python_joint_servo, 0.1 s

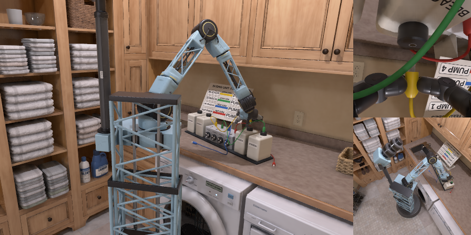R joints 33 39 -29 119 -61 -52 -51, 582 -526 1191, 78 -21 -59, 26 97 0, 10, tips 0 -18 157, 30 95 177, 0 15 159, -30 95 176. Torso joints 728. Base. Camera -1172 -322 1669, 95 16 -27, 18 -98 2
arm.servo_j([0.576, 0.680, -0.508, 2.083, -1.072, -0.904, -0.893])
arm.gripper.move(0.010)
arm.move_thumb(0.000, -0.018, 0.157)
arm.move_index(0.030, 0.095, 0.177)
arm.move_middle(0.000, 0.015, 0.159)
arm.move_ring(-0.030, 0.095, 0.176)
torso.move(0.728)
base.move(0.000, 0.000, 0.000)

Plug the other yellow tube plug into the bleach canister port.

arm.servo_j([0.603, 0.707, -0.496, 2.105, -1.008, -0.990, -0.961])
arm.gripper.move(0.000)
arm.move_thumb(0.000, -0.004, 0.149)
arm.move_middle(0.000, -0.009, 0.144)
base.move(0.000, 0.000, 0.001)
